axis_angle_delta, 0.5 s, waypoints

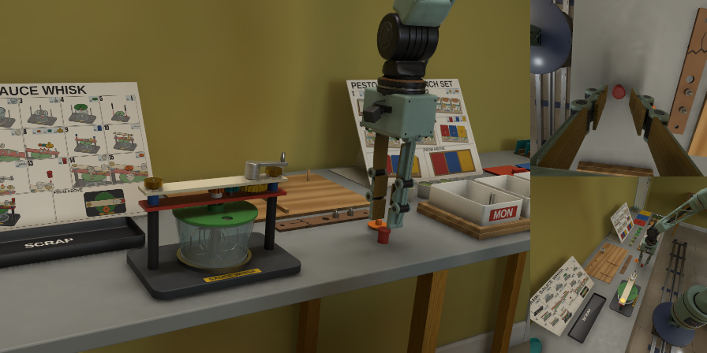R -111 -573 926, 0 0 -100, 0 -100 0, 42. Base. Camera 651 259 1303, -48 -83 -28, -87 48 6

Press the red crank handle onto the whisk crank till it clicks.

position: -0.1 0.0 -3.0; rotation: -0.79 0.44 -0.42 0.1
base: 0.0 0.0 0.0
